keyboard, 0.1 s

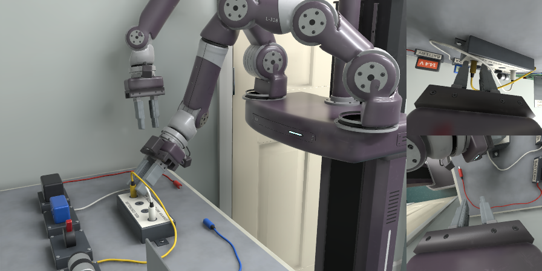R -150 261 1051, 9 98 -18, -89 0 -45, 28. L -155 361 865, -57 64 -52, 67 -1 -74, 28. Base. Camera 418, 0 27 96, 100 1 0

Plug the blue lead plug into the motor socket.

L> d8 r9 w4 i1 q2 l1
